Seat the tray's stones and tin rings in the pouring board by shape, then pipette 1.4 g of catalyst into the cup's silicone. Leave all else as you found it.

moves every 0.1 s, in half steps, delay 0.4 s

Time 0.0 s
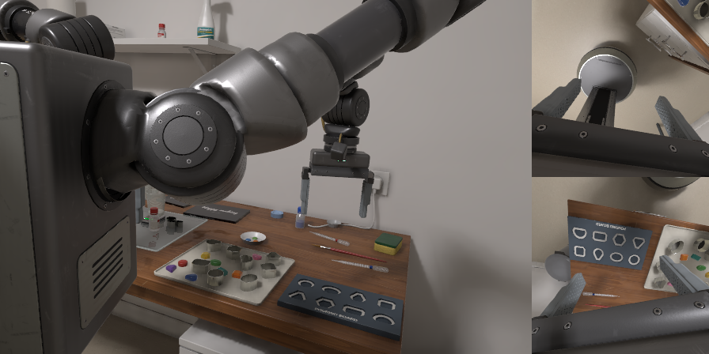C513 R538558430500600500400500500110e555461375 L432558404500600500600500501110e376471424

hold
R500494500 L500494500
R500480500e500482500 L500480500e500482500
R500462500e500464500 L500462500e500462500
R498446499e498448499 L498446499e498448499
R498442499e498448496 L498444499e497446498
R498446499e499450497 L498448499e498450499
R500450500e500452500 L500450500e500452500
R500458500e501454503 L500458500e503456502
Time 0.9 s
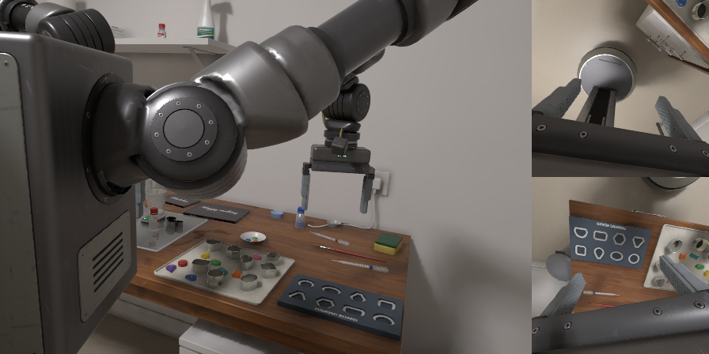C513 R538553430500600500400500500110e555455375 L432553404500600500600500501110e376465424

R500472500e501464506 L500472500e504466505
hold
L500498500
hold
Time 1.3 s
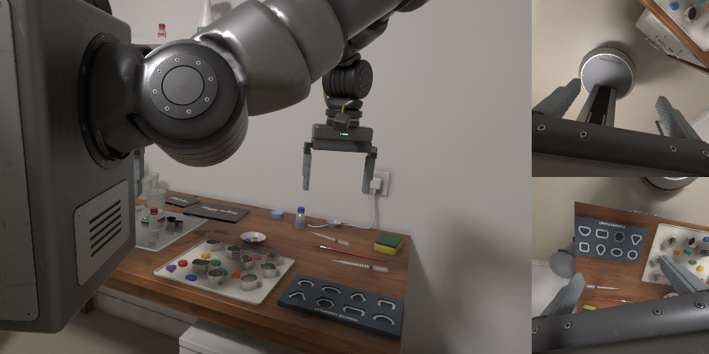C513 R538543430500600500400500500110e555446375 L431543404500600500600500501110e376456423

hold
hold
L475488510503496499500e473472490
L446478523507494500500e445454487
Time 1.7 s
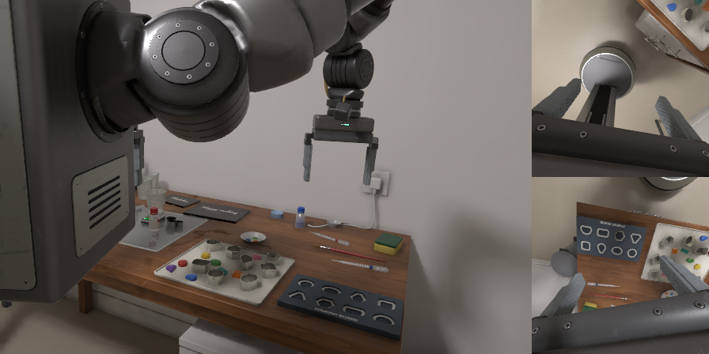C513 R538541430500600500400500500110e555444375 L432541404500600500600500501110e376454424

L416466538510490499500e412448486
L398458543512488500500e397458488
L389454547512486500500e387460482
L389454547512486503500e391448464
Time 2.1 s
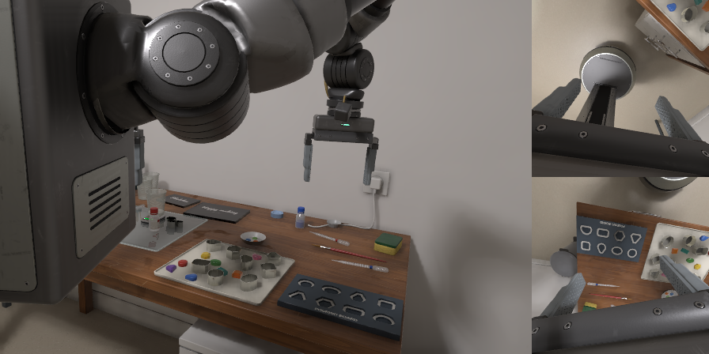C513 R538541430500600500400500500110e555444375 L431541404500600500600500501110e375453423

L391456548512486503500e392448455
L391454548512486503500
L389454547512486503500
L388454549514486504500e401466439
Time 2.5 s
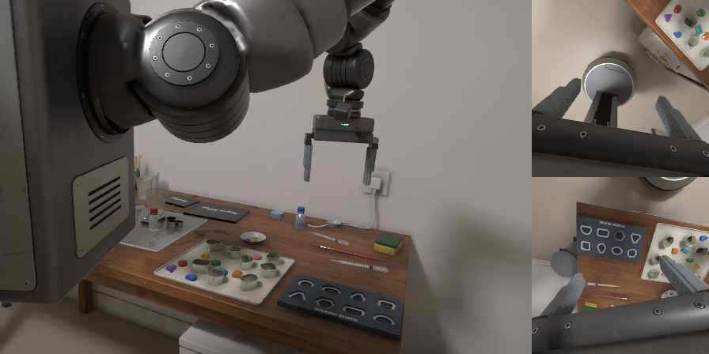C513 R538541430500600500400500500110e555444375 L413533412500600508600499508110e357444421

L387454550514486504500e408466432
L392454546511486505500e417466428
L409460538510488504500e434474439
L429470532508490502500e454482453
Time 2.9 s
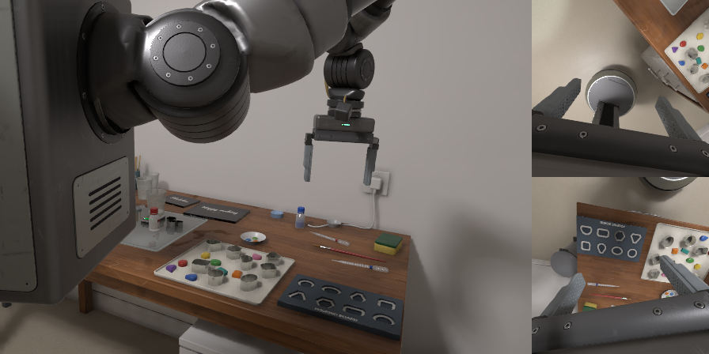C513 R538541430500600500400500500110e555444375 L390524422497599516598499519110e331435410

L461484518505494503500
L483494508
L499498502
hold
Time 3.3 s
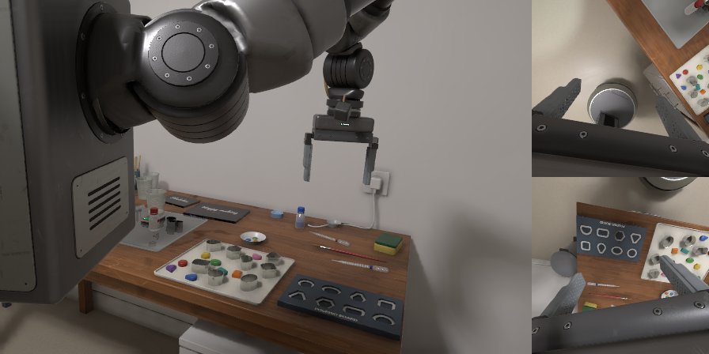C513 R538541430500600500400500500110e555444375 L373517430494597522597500526110e319431400

hold
hold
hold
B500500507
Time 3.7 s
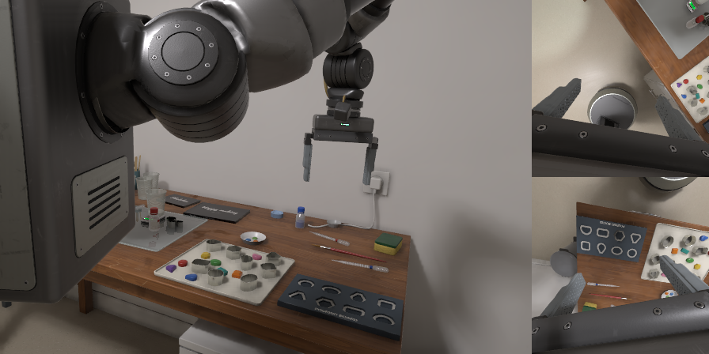C513 R538541430500600500400500500110e555444375 L368515432493597524596500529110e316429397

B500500518
R499500502 L498500499 B500500533
B500500546
B500500558
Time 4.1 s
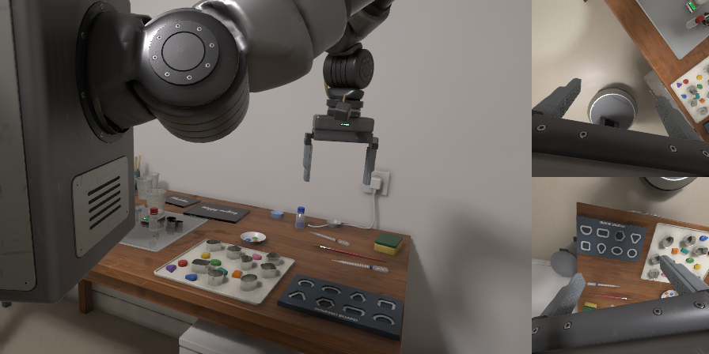C513 R538541430500600500400500500110e555444376 L367515432492597524596500529110e316429397

R494498501 L496502500 B500500566
L497500498 B500500573
B500500578
B500500581
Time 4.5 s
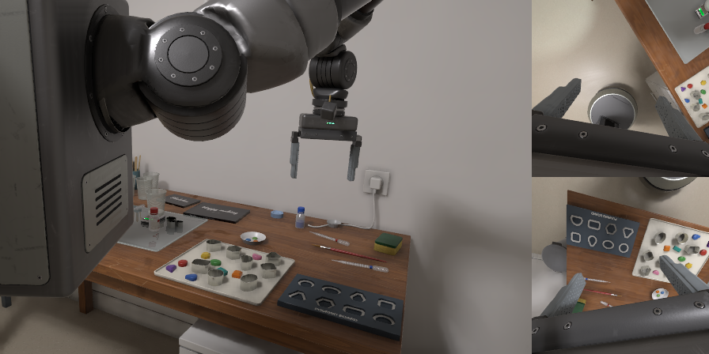C513 R527541441500600500401500490110e548444392 L357515426490597523592500538110e308429384

R497498501 B500500580
B500500577
B500500572
R503500499 B500500564
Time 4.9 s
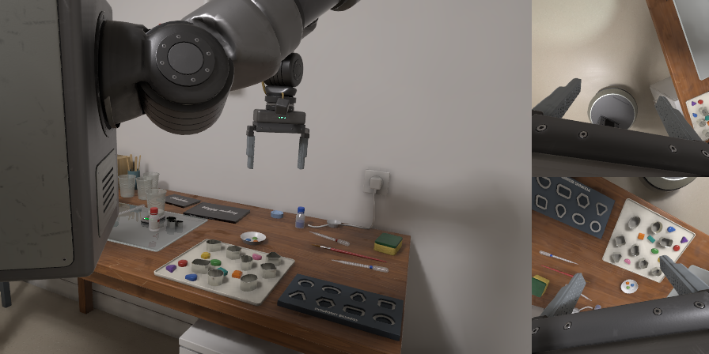C513 R504541459500600500404500472110e535444412 L340515413486597521584500554110e300429365

B500500554
B500500542
R503500499 L502500501 B500500529
L503500502 B500500516
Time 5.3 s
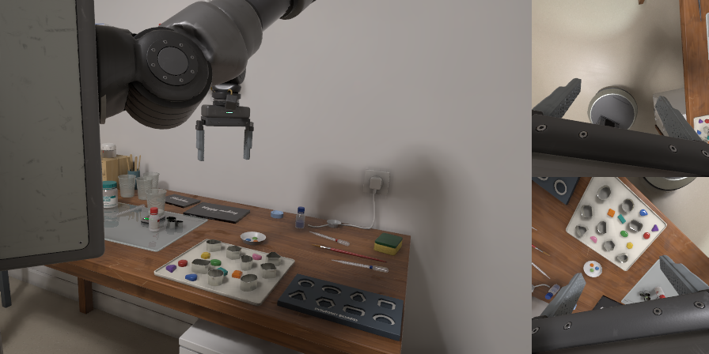C513 R472541475500600500413500451110e513443436 L322515394482597518570500571110e294429338

R506500499 L502500504 B503500505
B511500500
B523500499
L497502505500500500500 B535500500
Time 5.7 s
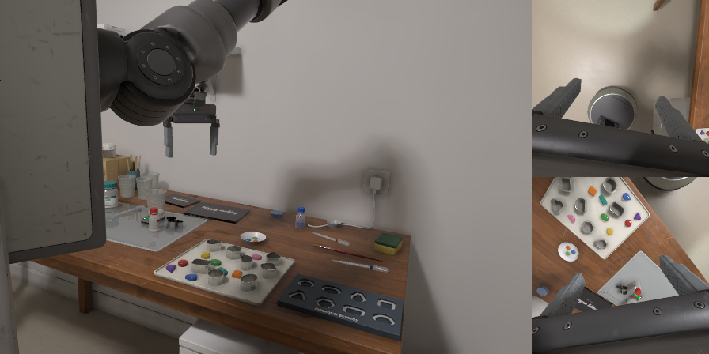C513 R452541480500600500420500440110e498444447 L314515380480597515560500580110e293429321

B546500500
B555500500
B561500500
B566500500
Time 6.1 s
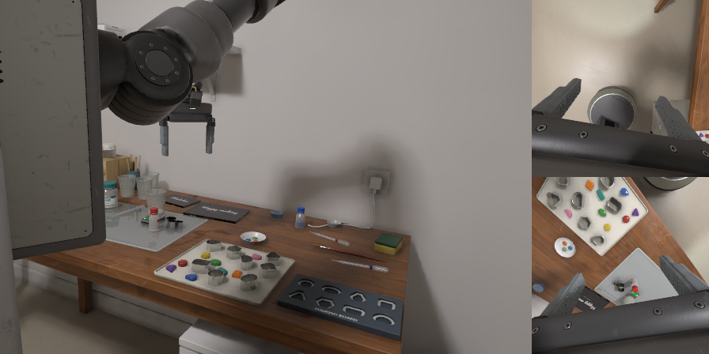C513 R450540483499600501420500440110e496444451 L312514382479597515560500580110e291429325

B570500501
B571500501
B569500501
B566500501
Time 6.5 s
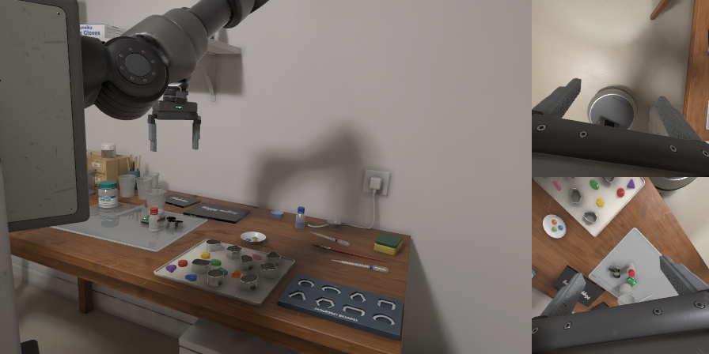C513 R434541503500600500420500440110e479444473 L296515403479597515560500580110e274429347

B561500501
B553500500
B544500500
B533500500
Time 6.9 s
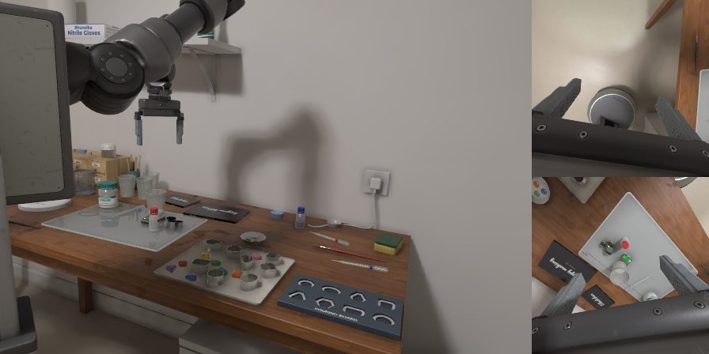C513 R417541526500600500420500440110e461444496 L279515426479597515559500580110e257429369

B522500500
hold
B502500496
B499500489
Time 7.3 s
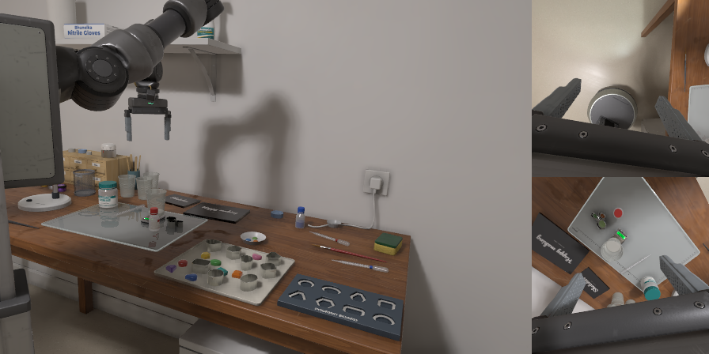C513 R405541542500600500420500440110e451444508 L267515441479597515559500580110e247429382

B500500480
B500500470
R501502503 B500500462
L501500503 B500500453
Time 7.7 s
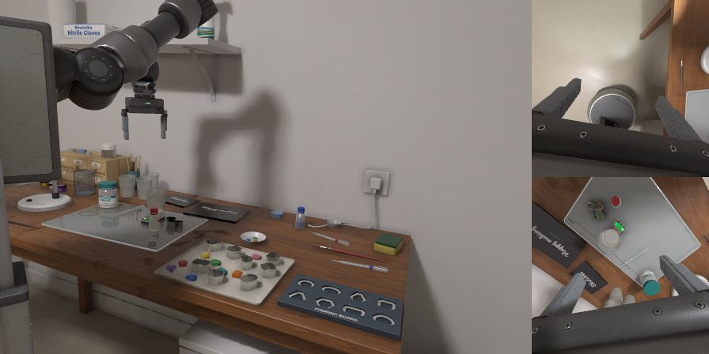C513 R402541546500600500420500440110e449444512 L264515445479597515560500580110e244429387

R506500499 B500500446
L504498498 B500500440
R503500499 B500500434
L501500503 B500500428
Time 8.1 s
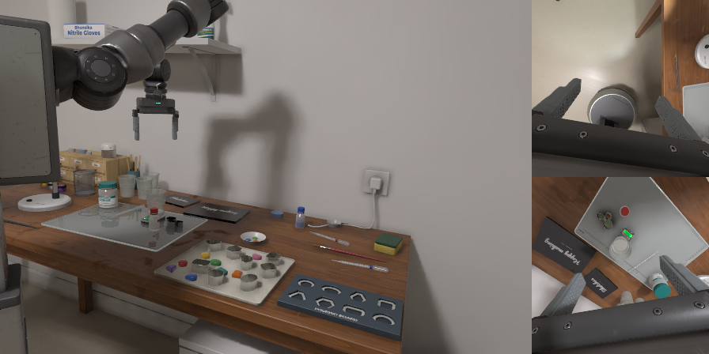C513 R416541542500600500415500447110e461444503 L269515455481597517567500575110e244429400

B500500422
B500500419
R502500497 B500500415
B500500413
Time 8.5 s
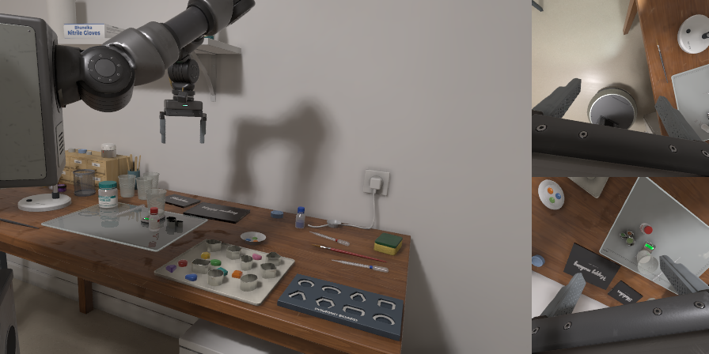C513 R442541531500600500407500463110e481444484 L283515471484597520579500562110e248429423

L501500498 B500500413
B500500411
B500500413
B500500413
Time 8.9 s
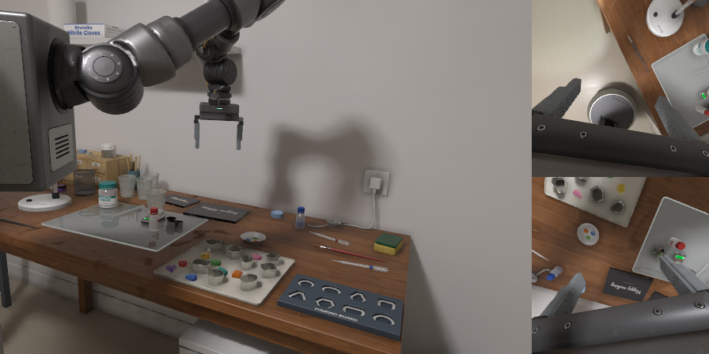C513 R473541510500600500401500486110e500444455 L304515489489597523591500542110e260429451

B500500417
B500500420
B500500424
B500500430
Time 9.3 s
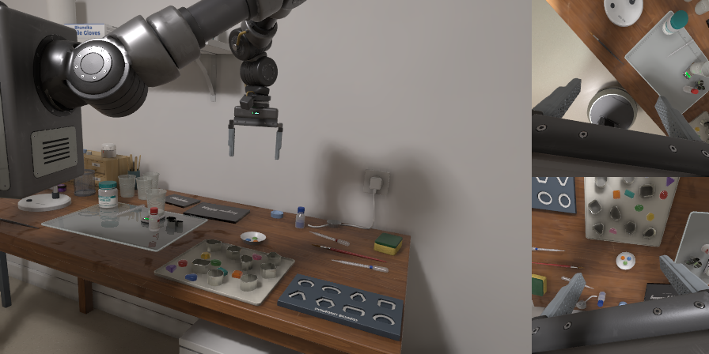C513 R497541485500600500400500508110e509444429 L327515501494597525598500521110e273429470

B500500437
R499498502 B500500443
L497500501 B500500450
B500500458
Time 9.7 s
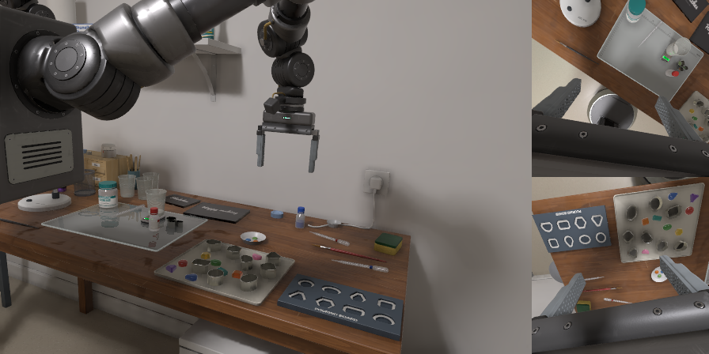C513 R517541449500600500405500533110e515444389 L356515508501597526600500495110e299429494

R499500502 B500500466
L497500501 B500500475
B500500484
R498498503 L497500501
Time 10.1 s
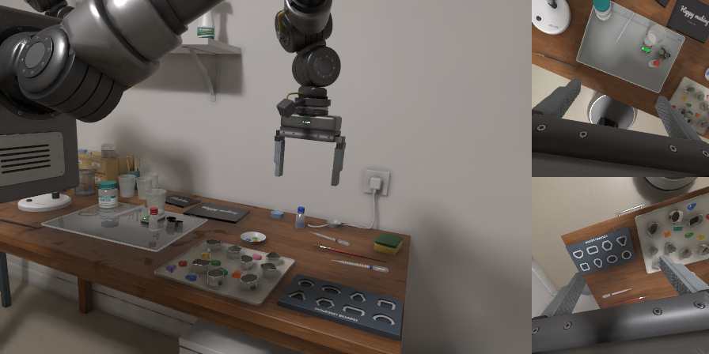C513 R524541425500600500412500547110e513444368 L375515509505597525598500480110e315429503

hold
L497500501
hold
hold
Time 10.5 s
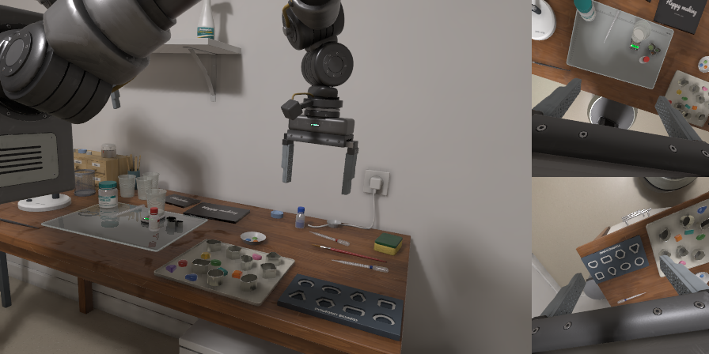C513 R526541415500600500415500553110e511444360 L383515508507597525596500473110e320429506

hold
hold
R500498500
R502498497503502499500
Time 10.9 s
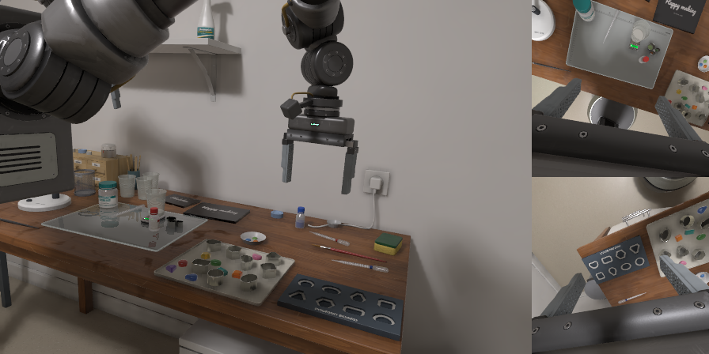C513 R526541416500600500415500553110e511444361 L382515508507597525596500474110e320429506

R506496494504504500500
R508494491507504500500
R511492490507506500500
R510492487510508499500e497506463
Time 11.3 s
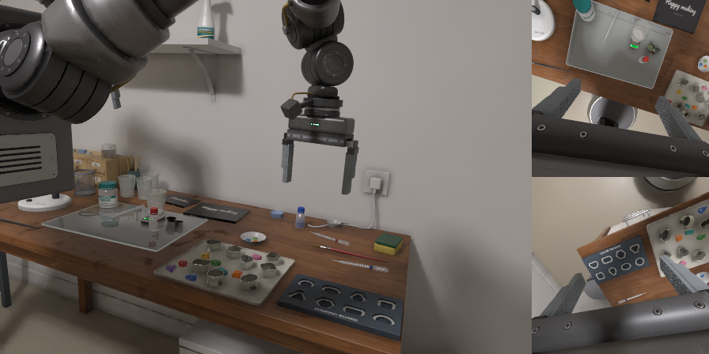C513 R526540416500600500415500553110e511444360 L382515508507597525596500474110e320429506

R511492486513508498500
R511490486514508499500
R512492484514510499500
R514494485516510501500e497524444
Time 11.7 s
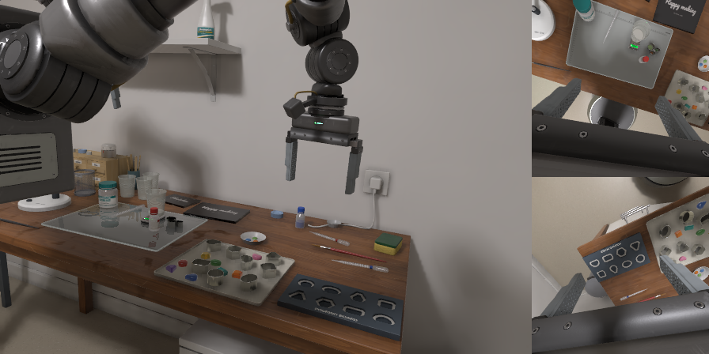C513 R527539414500600504417498555110e511445356 L382515508507597525596500474110e320429506

R512496488518510502500e496530441
R510498492521510504500e496538437
R505500496521510504500
R502502501524510503500
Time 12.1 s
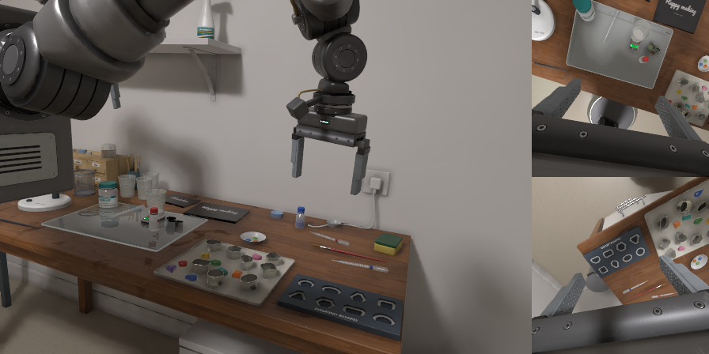C513 R530538411501599515421492561110e511449344 L382515508507597525596500474110e320429506

R498506508526508504500
R493510515526506507500
R488514523525504508500e509578459
R481516531524504510500e512584470
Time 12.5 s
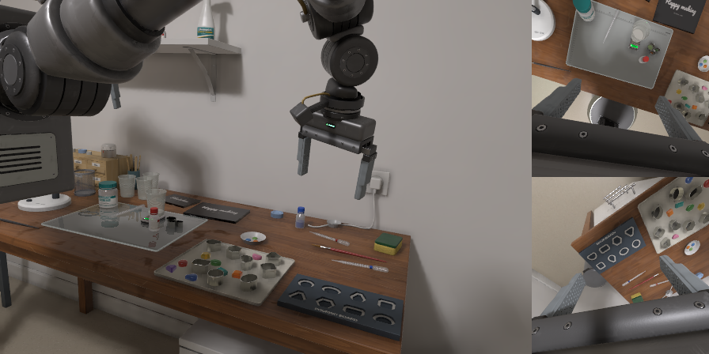C513 R531538410501596529425481564110e510457332 L382515508507597525596500474110e320429506

R474520538524500515500e515590479
R464526544522498518500e518590494
R454530552518494520500e524590507
R443534559515492521500e527588521
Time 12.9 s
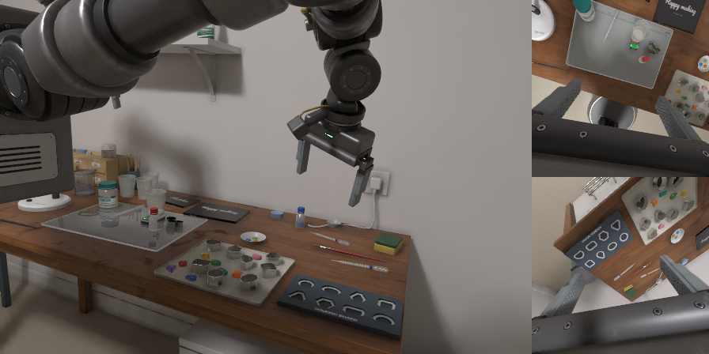C513 R530540413498590543428469562110e511468325 L382515508507597525596500474110e320429506

R433532567514488523500e529584537
R424528571511484523500e531580549
R415524574508478521500e533574565
R411518577505474519500e532556578
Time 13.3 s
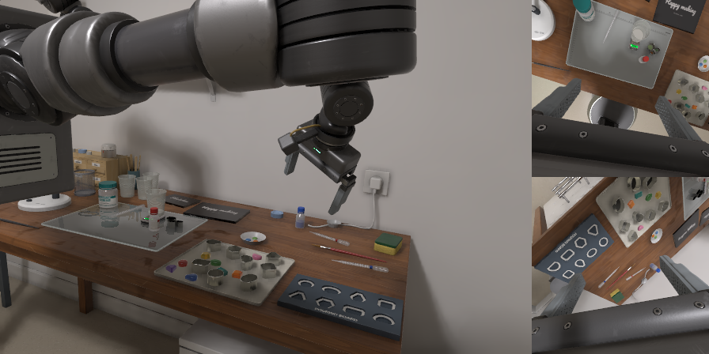C513 R521545423485582555432451554110e516489325 L382515508507597525596500474110e320429506

R406512576502472515500e532542590
R405504571498470511500e529526598
R405500564496470507500e526514603
R409496557494468501500e522494605
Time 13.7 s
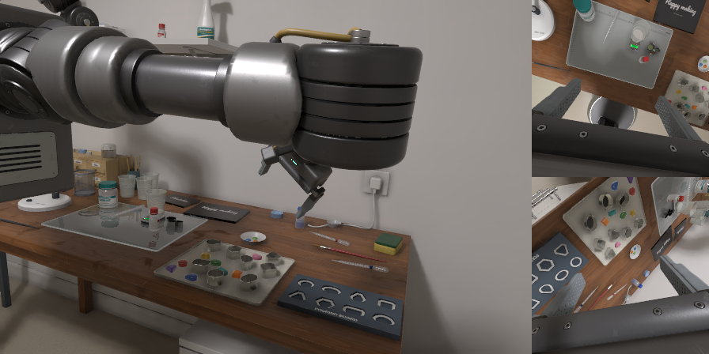C513 R506550437467575557434438543110e522503336 L382515508507597525596500474110e320429506

R416496549492468498500e519476608
R424496540490468494500e512462606
R432494531488470488500e509454604
R443494521486472484500e503444598
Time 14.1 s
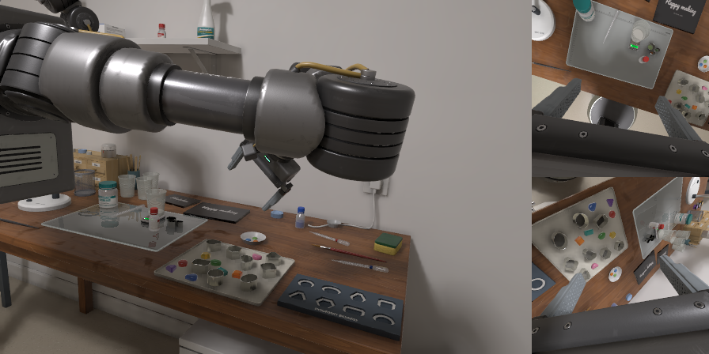C513 R488551450452574547430435530110e527506355 L382515508507597525596500474110e320429506

R454492514486474480500e497434589
R468490511486478477500e492424582
R481492505487480476500e483420574
R492492502485484474500e478416566
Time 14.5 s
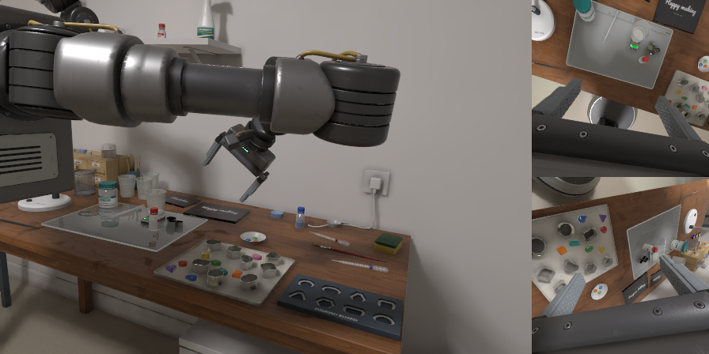C513 R476550456449579534422441521110e529500370 L382515508507597525596500474110e320429506

R501490498486486473500e474416557
R509486496487490471500e470416549
R517486492489492472500e466418540
R522484490489494472500e466422533
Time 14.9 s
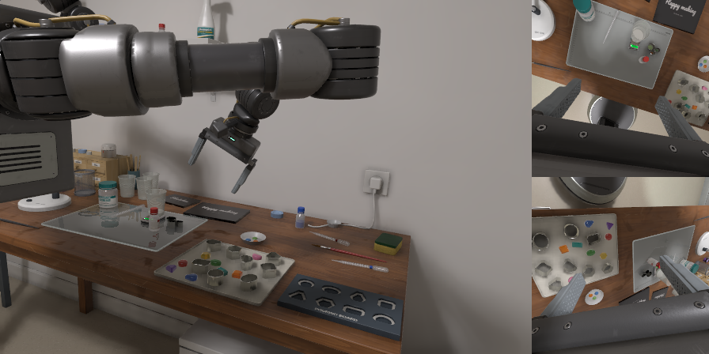C513 R471549458459590518411457513110e526483389 L382515508507597525596500474110e320429506

R525482490491496473500e464426527
R527482491490498475500e468434522
R529482492491500476500e468440518
R528482493494500480500e470448514
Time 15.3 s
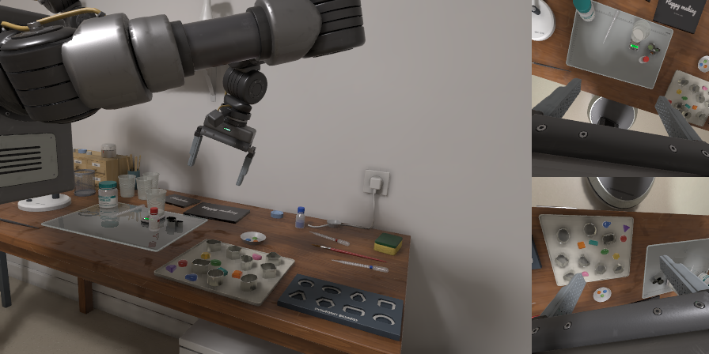C513 R473546457476597508404475511110e520467397 L382515508507597525596500474110e320429506

R525482494494500482500e473454509
R521484492495500485500e475460506
R518488494496502488500e481470505
R512490496498502492500e487480502
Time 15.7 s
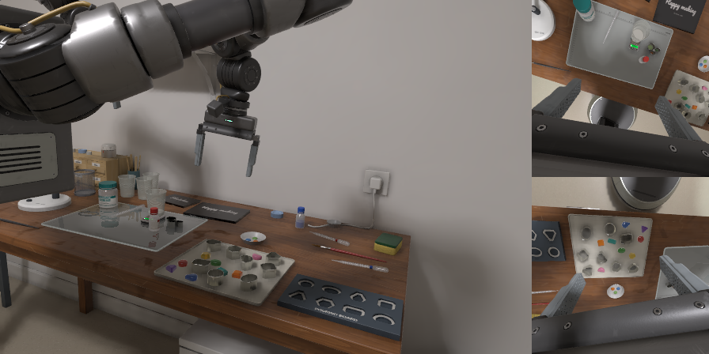C513 R479543455491600503401491511110e514456401 L382515508507597525596500474110e320429506

R508494498499500494500e492488502
hold
hold
hold
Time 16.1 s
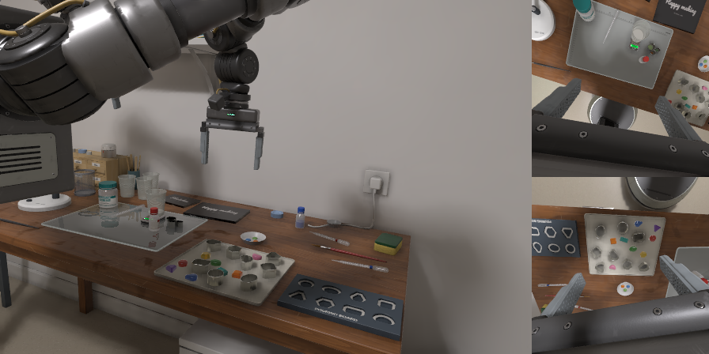C513 R482540454498600500401498512110e511451402 L382515508507597525596500474110e320429506

R492522509500500500460
R485548521500498500460
R476578535500496500460
R473596544500494500460
R468606548500494500460e486562583
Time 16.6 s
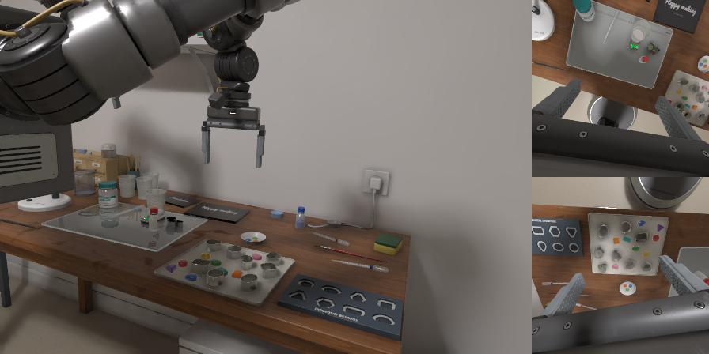C513 R483540454500600500401500511110e510450403 L382515508507597525596500474110e320429506

R467610550500494500466e481568585
R466606547502494501500e477570580
R467606546502494501500
R468608548503492499500
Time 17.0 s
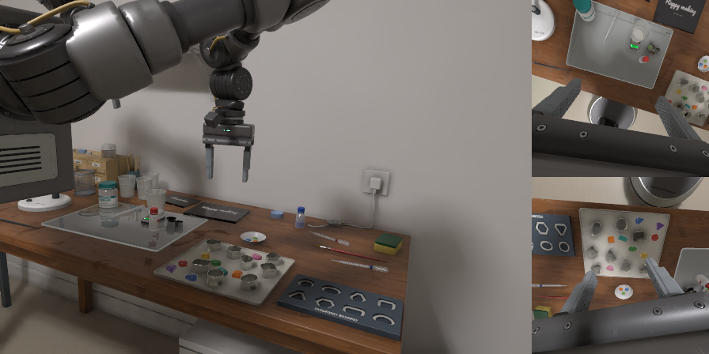C513 R478555460500600499400500509058e509460416 L382515508507597525596500474110e320429506

R468608548501492498500
R469608547
R469604547500494500500e470596549
R474588538e473588537
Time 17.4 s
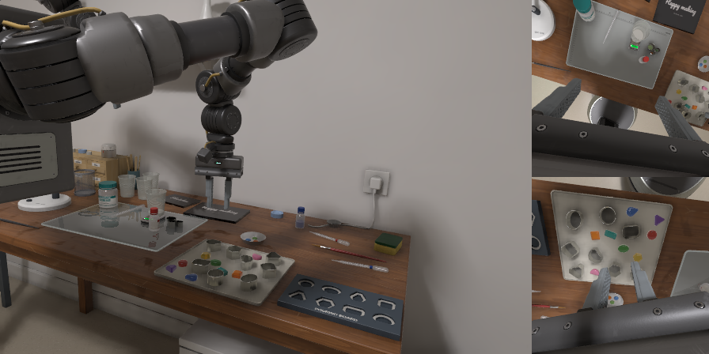C513 R472575470500600500400500505031e504474431 L382515508507597525596500474110e320429506

R479566530502496501500e480564525
R490536517
hold
hold
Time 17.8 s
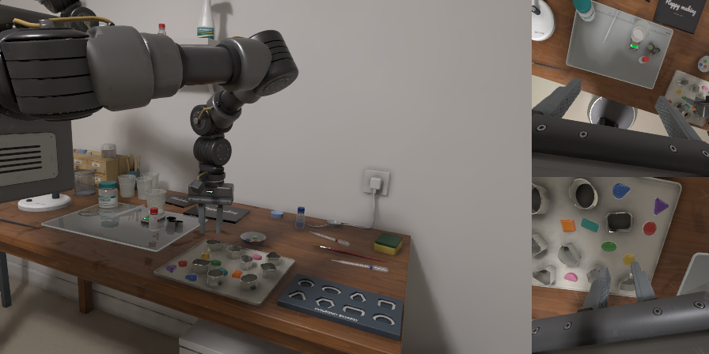C513 R466596478500600499400500500031e498492442 L382515508507597525596500474110e320430506

hold
hold
hold
R500518500500504500500
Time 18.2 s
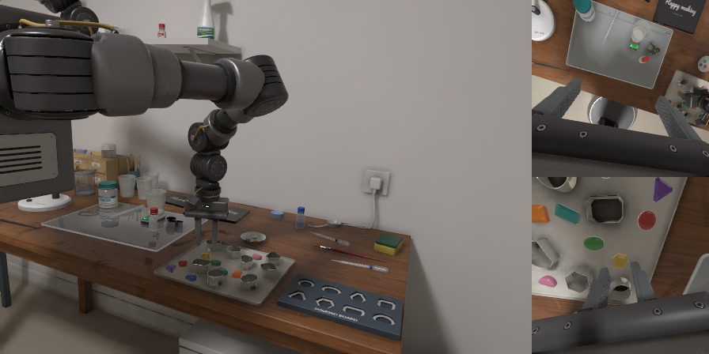C513 R464602481500600500400500499031e496496443 L382515508507597525596500474110e320429506

R500536500500506500500e500540500
R500544500500506500500e502550497
R500534500e503542495
R503520499
R500506500
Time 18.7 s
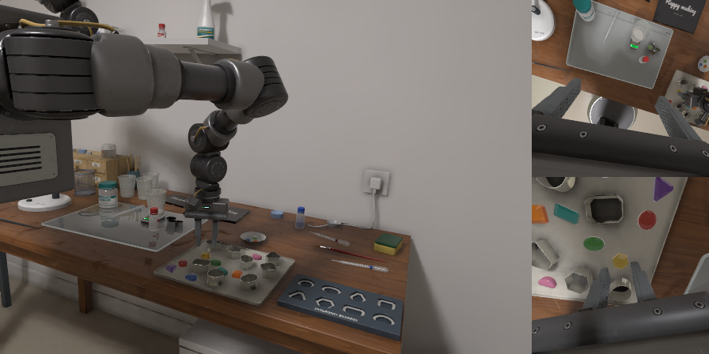C513 R464605481500600500400500501031e496499443 L382515508507597525596500474110e320429506

hold
hold
hold
R500500500500500500497
